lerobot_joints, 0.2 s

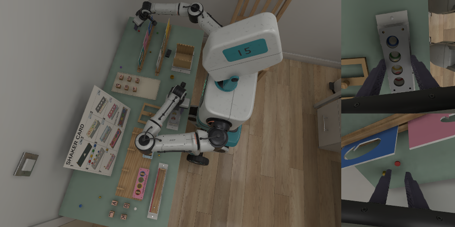R joints 91 43 -108 46 -92 54 -147, 688 -504 48, 41 -19 -89, 43 90 0, 32. L joints 86 22 -95 131 83 -87 23, 263 49 42, 0 0 -100, -100 -5 0, 58. Torso joints 315. Base. Camera 223 479 1191, 5 -33 -94, -97 -25 3
{"right_j1.pos": 90.9, "right_j2.pos": 43.5, "right_j3.pos": -108.2, "right_j4.pos": 46.2, "right_j5.pos": -91.5, "right_j6.pos": 54.4, "right_j7.pos": -147.2, "right_grip.pos": 25, "left_j1.pos": 85.8, "left_j2.pos": 21.8, "left_j3.pos": -95.2, "left_j4.pos": 131.0, "left_j5.pos": 82.6, "left_j6.pos": -87.5, "left_j7.pos": 22.5, "left_grip.pos": 45, "t1.pos": 315.2, "forward.pos": 0.0, "left.pos": 0.0, "turn_left.pos": 0.0}

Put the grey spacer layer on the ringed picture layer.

{"right_j1.pos": 89.0, "right_j2.pos": 42.6, "right_j3.pos": -107.8, "right_j4.pos": 43.7, "right_j5.pos": -90.8, "right_j6.pos": 53.0, "right_j7.pos": -148.6, "right_grip.pos": 25, "left_j1.pos": 85.5, "left_j2.pos": 22.1, "left_j3.pos": -95.6, "left_j4.pos": 131.1, "left_j5.pos": 82.0, "left_j6.pos": -87.3, "left_j7.pos": 22.4, "left_grip.pos": 43, "t1.pos": 315.2, "forward.pos": -0.1, "left.pos": 0.0, "turn_left.pos": 0.0}
